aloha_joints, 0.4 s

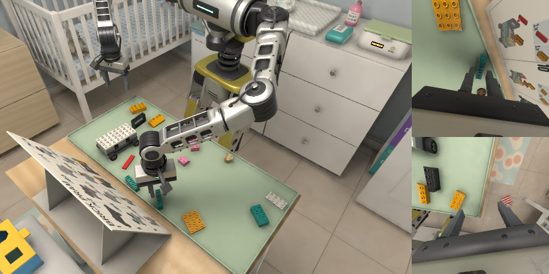R joints 81 63 -103 122 -105 75 -148, 350 -245 113, 0 0 -100, 50 -87 0, 76. L joints 77 34 -101 68 -94 69 96, 527 234 52, 0 0 -100, 86 -50 0, 26. Torso joints 457. Base. Camera 789 657 787, -52 -48 -71, -71 71 4
[1.338, 0.600, -1.766, 1.194, -1.634, 1.201, 1.668, 0.23, 1.414, 1.097, -1.793, 2.128, -1.833, 1.308, -2.586, 0.69, 0.457, 0.000, 0.000, 0.000]

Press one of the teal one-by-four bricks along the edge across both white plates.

[1.291, 0.569, -1.770, 1.126, -1.641, 1.159, 1.640, 0.21, 1.414, 1.097, -1.793, 2.129, -1.833, 1.308, -2.586, 0.69, 0.457, 0.000, 0.000, 0.000]
